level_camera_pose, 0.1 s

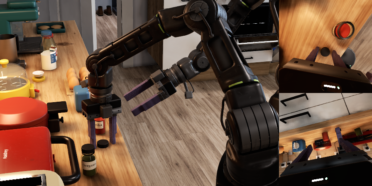R -27 617 1381, -84 50 -19, 22 0 -98, 110. L -116 698 1273, 0 100 0, 89 0 46, 54. Camera 1595, 0 39 92, 100 0 0
R493654595416550481522500402110 L471675568500600500589500546054

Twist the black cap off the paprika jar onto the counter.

L471672568
